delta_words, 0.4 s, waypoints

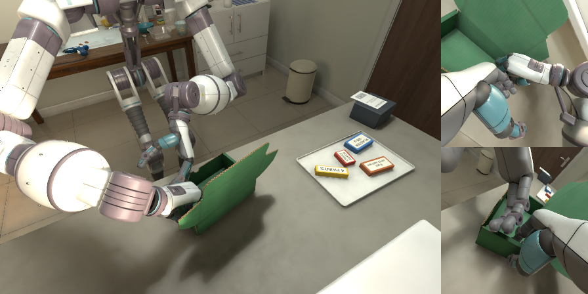R -124 609 359, 0 100 -1, 80 1 60, 4, tips 24 43 151, 34 65 154, 5 68 153. L -201 503 424, -69 29 -66, -68 -59 44, 71, tips 21 -12 153, 30 -103 154, 6 -103 154. Base. Camera 1420, -3 69 72, 100 5 0

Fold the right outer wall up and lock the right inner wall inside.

R down 1 away 1 tipaway 0 close 3t502528489i495481491m501493497 L left 1 away 1 open 1t500500500i500500500m500500500 B500500500
